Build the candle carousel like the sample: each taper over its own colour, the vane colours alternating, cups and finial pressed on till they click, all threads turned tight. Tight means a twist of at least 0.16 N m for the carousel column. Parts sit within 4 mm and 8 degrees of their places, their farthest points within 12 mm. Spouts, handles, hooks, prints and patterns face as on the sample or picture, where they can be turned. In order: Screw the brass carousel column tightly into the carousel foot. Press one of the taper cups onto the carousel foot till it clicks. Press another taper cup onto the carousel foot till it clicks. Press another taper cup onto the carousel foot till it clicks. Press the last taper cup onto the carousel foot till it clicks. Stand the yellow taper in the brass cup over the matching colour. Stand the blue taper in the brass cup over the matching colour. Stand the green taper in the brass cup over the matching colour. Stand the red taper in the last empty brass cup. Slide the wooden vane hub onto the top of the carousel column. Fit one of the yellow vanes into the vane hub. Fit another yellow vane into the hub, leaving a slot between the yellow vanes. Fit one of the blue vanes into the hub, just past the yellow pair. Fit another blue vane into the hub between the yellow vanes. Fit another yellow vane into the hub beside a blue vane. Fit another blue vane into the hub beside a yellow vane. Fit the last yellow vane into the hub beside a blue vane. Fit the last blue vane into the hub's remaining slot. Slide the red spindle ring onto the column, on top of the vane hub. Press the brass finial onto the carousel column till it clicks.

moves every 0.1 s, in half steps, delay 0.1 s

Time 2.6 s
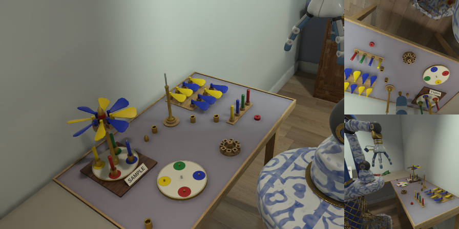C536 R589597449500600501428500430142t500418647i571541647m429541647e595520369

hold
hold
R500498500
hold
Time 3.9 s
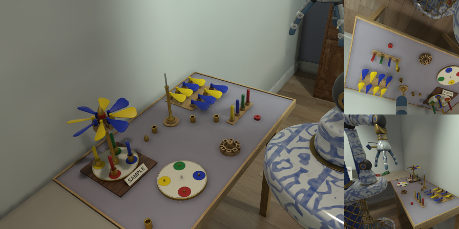C536 R599596472500600501428500430142t500418647i571541647m429541647e604516392

R498498496 B512472500
B505487500
hold
hold
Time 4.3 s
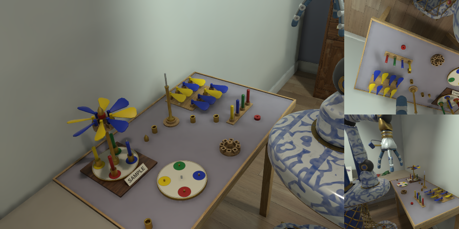C536 R605597486500600500428500430142t500418647i571541647m429541647e610516405

hold
hold
hold
hold
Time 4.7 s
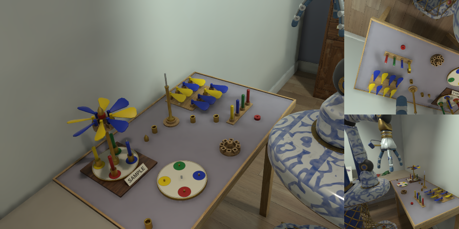C536 R604596484500600501428500430142t500418647i571541647m429541647e609516404

hold
R477502502t500502500i499499500m501499500
R449506504t500507500i494497500m506497500
R415514508500496500500t500512500i490494500m510494500
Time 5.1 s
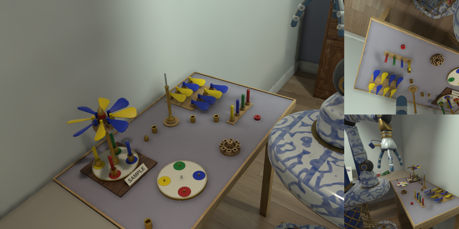C536 R602596484500600501428500430142t500419647i571541647m429541647e609516405

R388522512500490500500t500511500i490495500m510495500
R373528514500484500500t500509500i491495500m509495500
R370530514500480500500t500506500i491495500m509495500
R369528516501478503500t500505500i491494500m509494500
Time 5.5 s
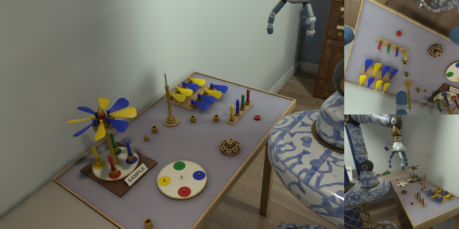C536 R580601487501600500433501425121t500432647i559534647m441534647e602516412

R370528519501478503500t500505500i491495500m509495500
R367528519501476503500t500506500i491495500m509495500
R364530520501476503500t500507500i491495500m509495500
R367528519501478503500t500508500i490494500m510494500
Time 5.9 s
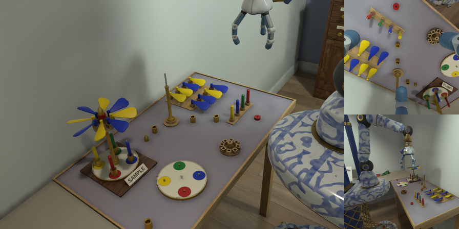C536 R552607491501600500447500415100t500438647i549528647m451528647e587517423

R366528521501478503500t500508500i490494500m510494500
R369526520501478503500t500508500i490494500m510494500
R364526520501478503500t500508500i490494500m510494500
R364524520502484501500t500508500i489494500m511494500
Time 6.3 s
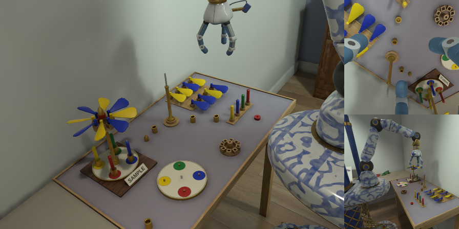C536 R523613495501600499461500408077t500448647i538522647m462522647e569524433

R364524520502492501500t500511500i489493500m511493500
R371524517t500512499i489493499m511493499
R379522515t500513499i489493499m511493499
R410516512t500513500i495497500m505497500
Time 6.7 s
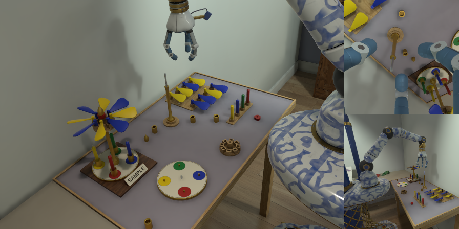C536 R494619498501600500469500405050t500460647i525514647m475514647e550538442

R441512509t500512500i495498500m505498500
R472506506t500511500
Rt500504498i492496497m508496497
Rt500516492i476486486m524486486
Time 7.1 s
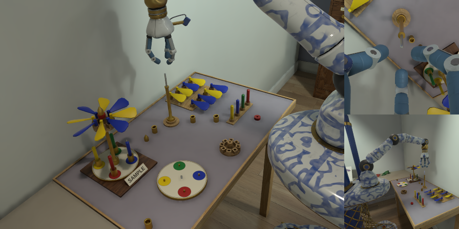C536 R480622500501600500469500405029t500475647i518511647m481511647e541549447

Rt500503500i500500501m500500501
Rt500508498i492495496m508495496
Rt500492505i511507506m489507506
R498508499t500497502i508505503m492505503e493504496
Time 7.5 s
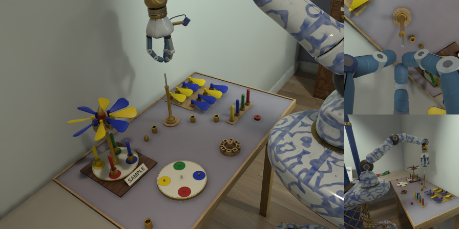C536 R480622500500600500469500405010t500483644i510505644m490505644e541549447

R496524499t500496503e491508496
R494542498t500500501e490512501
R496556499e489514502
R497568498
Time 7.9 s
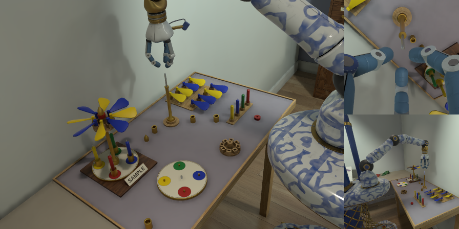C536 R479626500500600500469500405023t500480647i517510646m483510646e539551447

R498576499
R500576500
R500572500
R500560500
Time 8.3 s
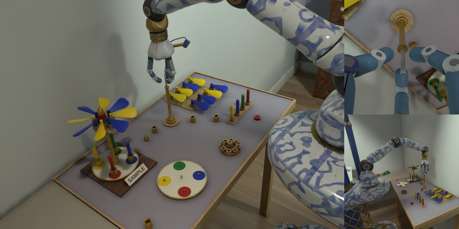C536 R479642500500600500469500405024t500480647i517510646m483510646e537555448

R500542500
R500522500
hold
hold
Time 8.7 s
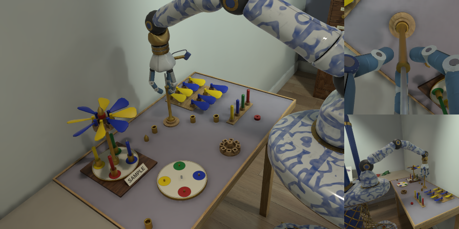C536 R479652500500600500469500405024t500480647i517510646m483510646e535559449

hold
Rt500506500i496498500m504498500
hold
Rt500506500i496498500m504498500
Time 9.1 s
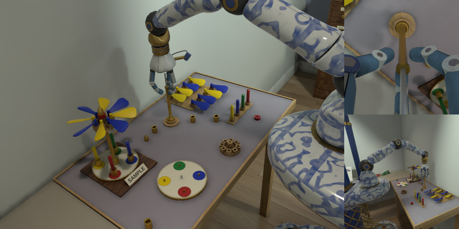C536 R479652500500600500469500405020t500483647i516509647m484509647e535559449

Rt500506500i496497500m504497500
Ri496497500m504497500
Ri496497500m504497500
Rt500503498i496498498m503498498
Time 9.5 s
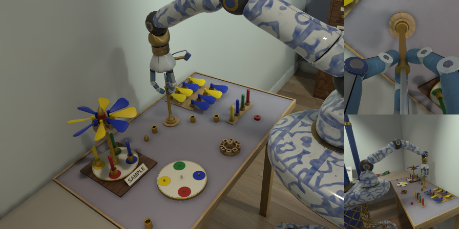C536 R479652500500600500469500405010t500488647i513507647m489506647e535559449

Rt500507495i491495494m507496495
Rt500512493i486492490m512494492
Rt500510495i488492492m510495494
Rt500507497i491493495m507496496
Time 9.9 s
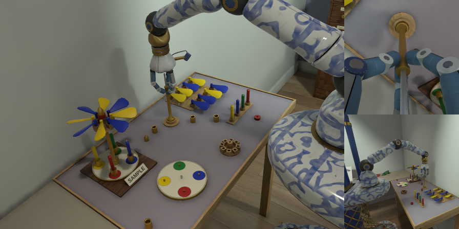C536 R479653500500600500469500405007t500490646i511507646m490505645e535559449

hold
hold
Rm507497496
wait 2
R500496500
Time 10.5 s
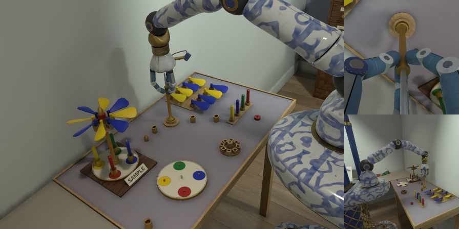C536 R479653500500600500469500405007t500489646i511507646m490505645e535559449

hold
hold
hold
R500480500
R501460498
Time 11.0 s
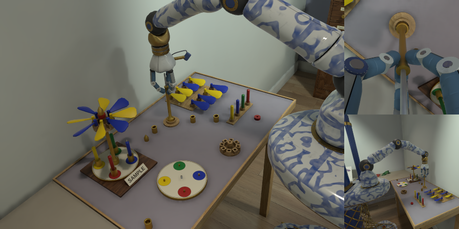C536 R479652500500600500469500405007t500489646i511507646m490505645e535559449

R502456489500498500500t500508496i491492494
R502460479500494500500i490492493
R503466452500478500500t500509495i488491492m509496495
R504472426500460500500t500511494i487490491m510495494
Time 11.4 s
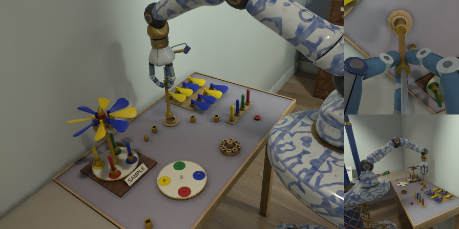C536 R479644498500600500470500405007t500490646i511507646m491505645e537554447

R505478410500442500500i486490491m511495494e519450453
R506486408498430499500e520456456
R506492408498426499500
R509496407498426499500
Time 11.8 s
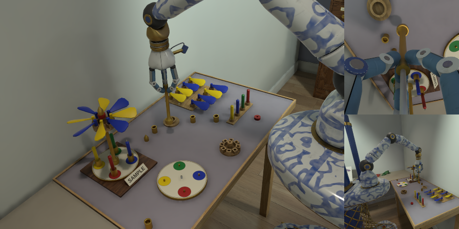C536 R480640480500600500510500401007t500490646i511507646m491505645e541543438

R510500406498426499500
R509504407500426500500
R511506408500428500500
R512508407498426499500
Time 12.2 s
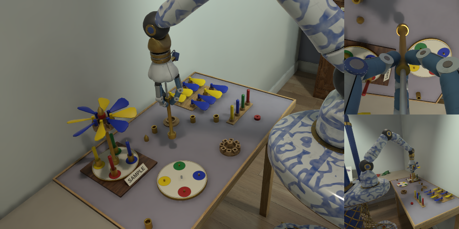C536 R481640460500600501562501422007t500490646i511507646m491505645e546536431

R513508408498426499500
R513508408498428499500e517488504
R515508409498436499500e516494520
R516510415500444500500e511498519
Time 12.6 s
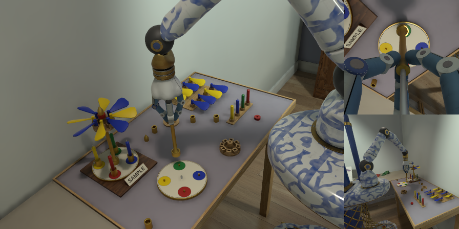C536 R484643439500600500594500466007t500490646i511507646m491505645e550533428

R513514434500464500500e504502515
R508514460497484501500e497506512
R505510482e497506508
Re499502504
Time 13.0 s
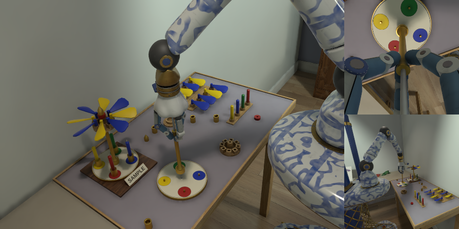C536 R487646425500600500600500495006t500490646i511507646m491505645e551533432

hold
Ri486489490m510495494
hold
hold
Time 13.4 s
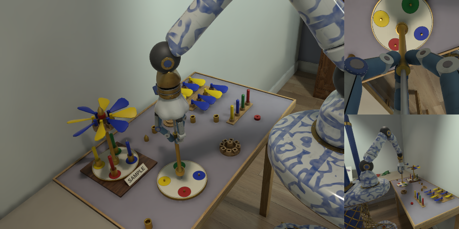C536 R487646424500600500600500495007t500490646i511507646m491505645e551533432

R501500498
R503502495e498502506
R506504494e499504509
R505504496e499504509
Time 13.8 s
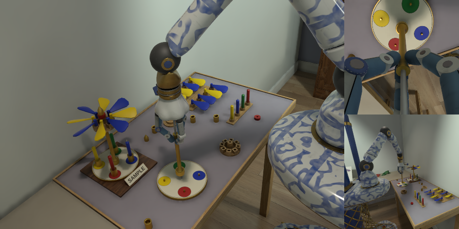C536 R487647423500600500600500495006t500490646i511507646m491505645e551533433

Rt500511494m509495495e499504504
hold
hold
hold
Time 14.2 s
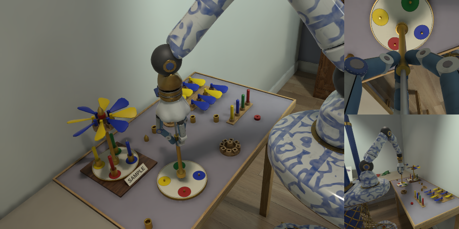C536 R488648423500600500600500495006t500490646i511507646m491505645e551534434

R500500500
R499502502
R499504502
R500504500
